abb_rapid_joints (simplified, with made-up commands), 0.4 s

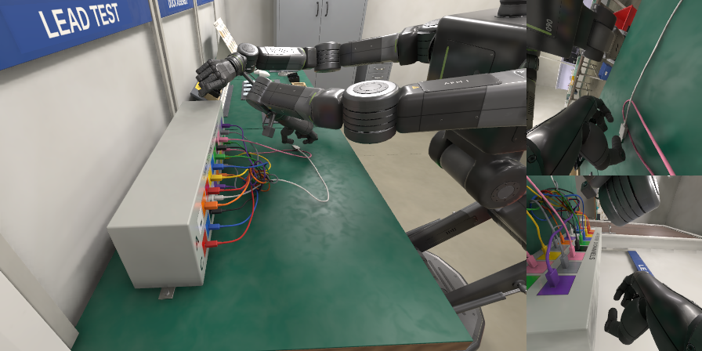R joints 79 37 -65 64 137 -35 -120, 731 -151 184, 83 31 -47, -13 92 38, 6, tips 17 32 106, 18 62 108, 6 43 74, -10 40 66, -21 39 59. L joints 86 -10 -90 44 126 -93 -142, 438 -152 21, -5 -45 -89, 99 -10 0, 15, tips 17 -26 106, 17 -68 108, 6 -43 74, -10 -40 66, -21 -39 60. Torso joints 222. Base. Camera 572 622 431, -2 -83 -56, -100 4 -2
T_ROB_R: MoveAbsJ [79.0,37.3,-65.3,63.9,136.7,-34.6,-120.0], v10, fine, tool0;
T_ROB_R: g_MoveTo 6.3;
T_ROB_R: Set_thumb [17.2,31.5,106.4];
T_ROB_R: Set_index [17.8,62.3,107.8];
T_ROB_R: Set_middle [6.0,43.3,73.9];
T_ROB_R: Set_ring [-9.6,40.2,66.2];
T_ROB_R: Set_little [-21.4,38.7,59.3];
T_ROB_L: MoveAbsJ [86.0,-10.1,-90.4,43.6,125.7,-92.8,-142.2], v10, fine, tool0;
T_ROB_L: g_MoveTo 14.7;
T_ROB_L: Set_thumb [16.8,-26.1,106.0];
T_ROB_L: Set_index [17.0,-68.2,107.9];
T_ROB_L: Set_middle [6.3,-43.3,73.9];
T_ROB_L: Set_ring [-9.8,-40.3,65.8];
T_ROB_L: Set_little [-21.4,-39.0,59.6];
Set_torso [221.8];
Set_base [0.0,0.0,0.0];

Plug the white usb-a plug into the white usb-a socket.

T_ROB_R: g_MoveTo 6.1;
T_ROB_R: Set_thumb [17.4,30.9,106.5];
T_ROB_R: Set_index [17.9,62.5,107.5];
T_ROB_R: Set_middle [5.7,43.3,73.5];
T_ROB_R: Set_ring [-9.6,40.3,66.3];
T_ROB_R: Set_little [-20.9,38.8,58.9];
T_ROB_L: MoveAbsJ [85.8,-2.3,-91.1,57.2,126.3,-79.0,-127.7], v150, fine, tool0;
T_ROB_L: g_MoveTo 14.9;
T_ROB_L: Set_thumb [16.7,-26.0,106.0];
T_ROB_L: Set_index [17.1,-68.6,107.8];
T_ROB_L: Set_middle [6.3,-44.1,73.2];
T_ROB_L: Set_little [-21.2,-39.0,59.7];
Set_base [0.1,0.0,0.0];
